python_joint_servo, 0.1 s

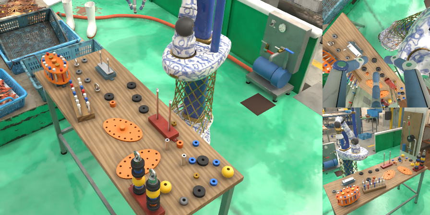R joints -11 -34 -61 111 -29 87 -134, 115 -304 411, 0 0 -100, 0 100 0, 44, tips 0 -30 147, 26 15 147, -26 15 147. Torso joints 578. Base. Camera 1629 844 1326, -63 -40 -67, -54 84 1
arm.servo_j([-0.185, -0.587, -1.069, 1.942, -0.508, 1.517, -2.343])
arm.gripper.move(0.044)
arm.move_thumb(0.000, -0.030, 0.147)
arm.move_index(0.026, 0.015, 0.147)
arm.move_middle(-0.026, 0.015, 0.147)
torso.move(0.578)
base.move(0.000, 0.000, 0.000)

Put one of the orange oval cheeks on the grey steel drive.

arm.servo_j([-0.188, -0.584, -1.069, 1.941, -0.506, 1.517, -2.342])
base.move(0.021, 0.017, -0.060)
